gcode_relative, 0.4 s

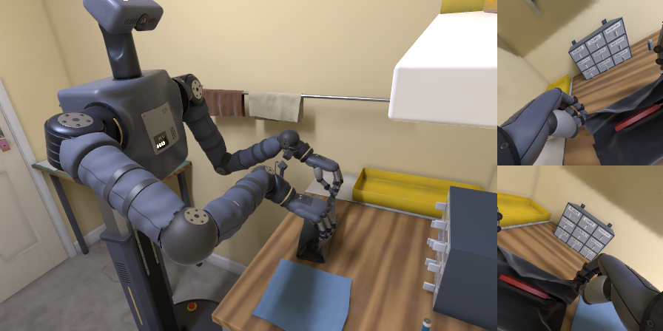R 556 14 239, 26 11 -96, 96 -8 26, 0, tips 16 48 121, 22 57 125, 4 56 124, -12 52 122, -28 54 109. L 563 221 239, 24 -14 -96, -97 4 -25, 0, tips 18 -51 120, 24 -60 126, 4 -51 122, -12 -52 122, -27 -54 109. Base. Camera 608 -654 768, -32 84 -44, 95 31 -8

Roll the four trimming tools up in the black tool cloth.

T1 G91 G1 X-27.7 Y1.2 Z-7.5 A-0.4 B-6.0 C-0.8 S0.0
T2 G91 G1 X-27.6 Y1.7 Z-6.5 A-0.5 B-6.0 C1.0 S0.0
T2 M100 (thumb) -0.1 -1.1 -0.3
T2 M100 (middle) 0.7 1.0 0.1
